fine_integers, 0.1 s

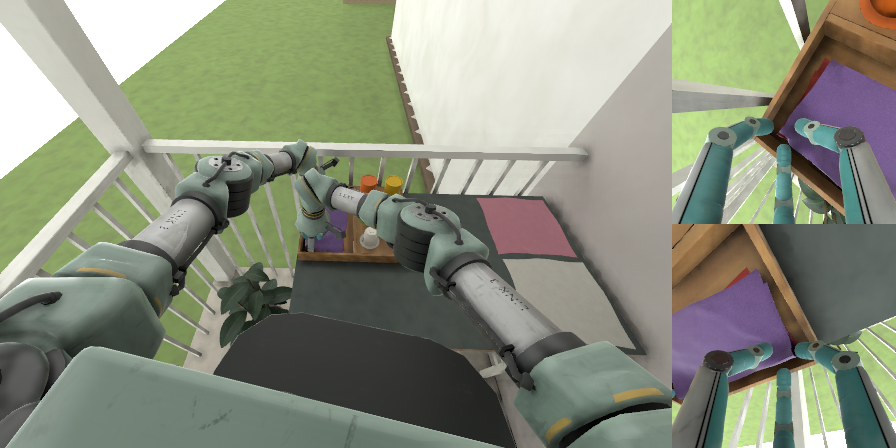R 521 176 65, 8 11 -99, -63 77 4, 30, tips 0 -23 147, 20 12 147, -20 11 147. L 739 214 65, 44 -3 -90, -32 -94 -13, 30, tips 0 23 147, 20 -11 146, -20 -11 147. Base. Head 12 52. Camera 98 16 707, 61 12 -79, 20 -98 0
52118,17633,6482,-10171,28498,1200,3024,0,-2343,14678,2006,1156,14654,-1980,1126,14659,73854,21426,6500,-29635,5375,-6917,2966,0,2318,14681,1967,-1120,14647,-1959,-1142,14660,0,0,0,2009,9012

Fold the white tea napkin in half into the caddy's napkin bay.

51964,17050,7648,-10167,28507,1205,3638,0,-2568,14666,2306,1356,14654,-2228,1348,14682,73537,21395,7725,-29631,5381,-6918,3624,0,2607,14653,2301,-1329,14652,-2252,-1326,14658,-5,14,5,2029,9011
